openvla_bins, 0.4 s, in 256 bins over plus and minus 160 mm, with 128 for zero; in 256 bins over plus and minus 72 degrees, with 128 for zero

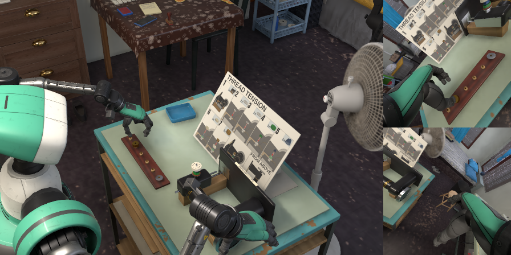R 117 268 1032, 0 76 65, 87 -32 38, 96, tips 15 -12 123, 21 106 124, 4 106 125, -13 107 122, -28 104 102. L -201 22 1696, 0 76 65, -98 12 -14, 41, tips 15 -18 124, 24 -75 125, 6 -75 125, -10 -41 66, -22 -39 59. Base. Camera 1222, 0 -76 -65

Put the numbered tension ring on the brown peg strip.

128 128 128 128 128 128 255 128 128 128 128 128 128 128 128 128 128 128 128 128 128 128 172 129 69 128 128 128 111 128 128 128 128 128 128 128 128 128 128 128 128 128 128 128 128 128 128
